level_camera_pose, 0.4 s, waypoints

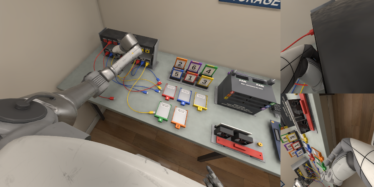R 275 547 10, -43 -32 85, 22 87 44, 9, tips 16 33 135, 16 68 135, 7 47 80, -11 44 71. L -151 581 748, 5 98 20, 94 2 -35, 4, tips 16 -37 134, 17 -66 135, 7 -48 68, -12 -47 60. Base. Head 22 55. Camera 636, 0 82 57, 100 0 0
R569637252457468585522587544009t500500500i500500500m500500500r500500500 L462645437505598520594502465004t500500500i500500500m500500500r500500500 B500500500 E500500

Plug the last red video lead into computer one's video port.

R569637253457468585522587544009t500500499 L464646440505598521594502465000t505463482i507536481
